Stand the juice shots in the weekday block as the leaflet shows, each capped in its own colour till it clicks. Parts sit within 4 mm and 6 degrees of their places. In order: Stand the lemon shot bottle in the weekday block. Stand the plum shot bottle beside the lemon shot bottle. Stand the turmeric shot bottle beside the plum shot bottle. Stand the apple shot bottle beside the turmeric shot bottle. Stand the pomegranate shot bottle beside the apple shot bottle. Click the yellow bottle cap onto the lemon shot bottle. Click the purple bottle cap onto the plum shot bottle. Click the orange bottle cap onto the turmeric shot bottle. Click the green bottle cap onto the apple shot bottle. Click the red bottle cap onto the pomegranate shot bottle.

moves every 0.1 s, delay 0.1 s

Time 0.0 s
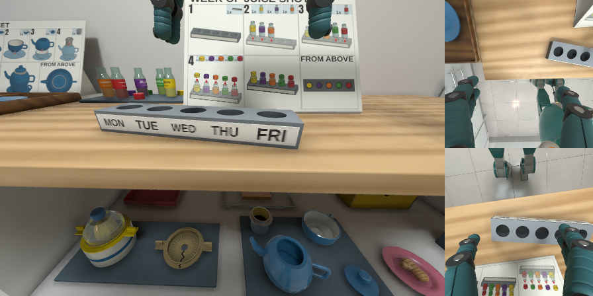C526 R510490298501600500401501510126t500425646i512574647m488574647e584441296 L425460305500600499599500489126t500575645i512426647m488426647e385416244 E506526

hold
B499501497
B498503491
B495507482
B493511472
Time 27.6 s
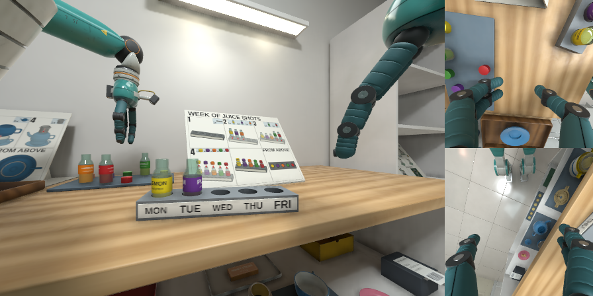C499 R546500278501600500430501571126t500425646i512574647m488574647e602451229 L430494352495600497537499407052t500535645i512466647m488466647e390435292 E546500

L455499522
L454500522500500501500
L454500522
L456500521500500502500
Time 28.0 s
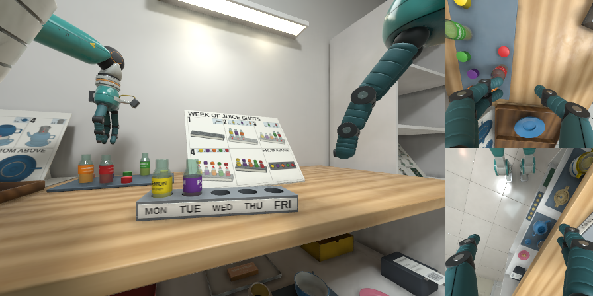C499 R546500278501600500430501571126t500425646i512574647m488574647e602451229 L410493361494600497537499407052t500535645i512466647m488466647e389437291 E546500

L460501519
L466501516e501507510
L473501513
L479502510
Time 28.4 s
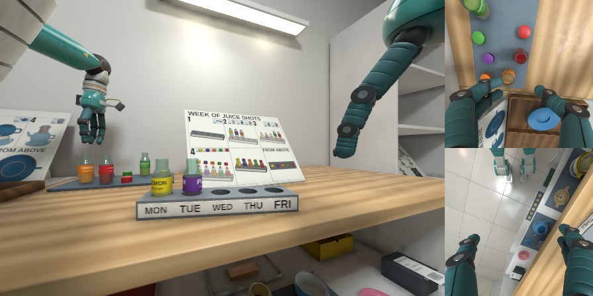C499 R546500278501600499430501571126t500425646i512574647m488574647e602451229 L393493369493600496537499407052t500535645i512466647m488466647e390438296 E546500

L486502507
L492502505
L496502502
hold
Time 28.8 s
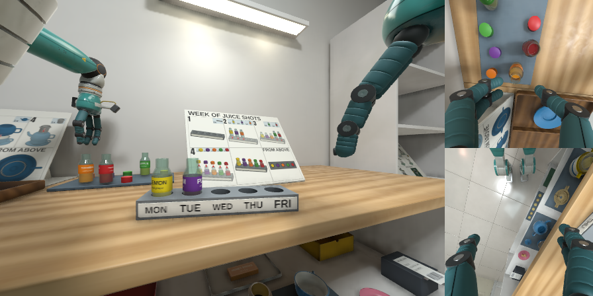C501 R546500279501600500430501572126t500425646i512574647m488574647e601451230 L388495373493600497537499407052t500535645i512466647m488466647e390440300 E546500

L500501500
hold
hold
hold
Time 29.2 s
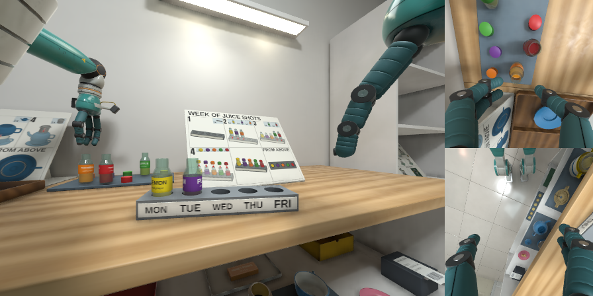C501 R546500279501600500430501572126t500425646i512574647m488574647e601451230 L388495374493600497537500407052t500535645i512466647m488466647e390440300 E546500

L501504500t500495500i500505500m500506499
L501508501500500501500
L501511501i500505500m500505500
L502513501t500495500i500505500m500505500
